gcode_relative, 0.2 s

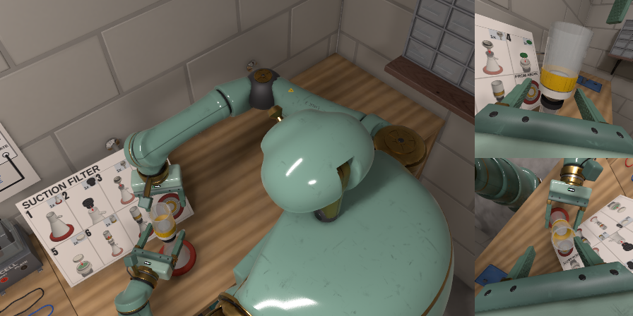R 443 58 303, 1 1 -100, 64 77 1, 76. L 462 77 165, 44 -90 0, -90 -44 0, 85. Camera -132 327 1187, 47 -43 -77, -73 -68 -7

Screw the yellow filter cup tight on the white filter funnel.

T1 G91 G1 X-22.1 Y-16.7 Z6.1
T2 G91 G1 X-12.8 Y25.4 Z2.7
